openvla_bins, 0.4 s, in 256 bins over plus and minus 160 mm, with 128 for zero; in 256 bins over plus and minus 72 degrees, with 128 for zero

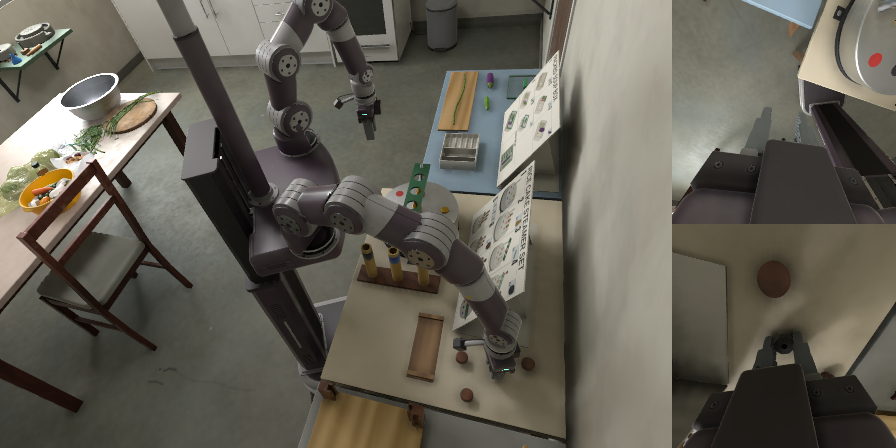R 399 360 1062, 20 64 74, 8 74 -67, 27. L 119 -311 1432, 20 64 74, -17 77 -62, 36. Base. Camera 1116, -21 -64 -74

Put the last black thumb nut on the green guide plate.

126 124 123 128 127 128 1 128 128 128 128 128 128 97 128 128 128
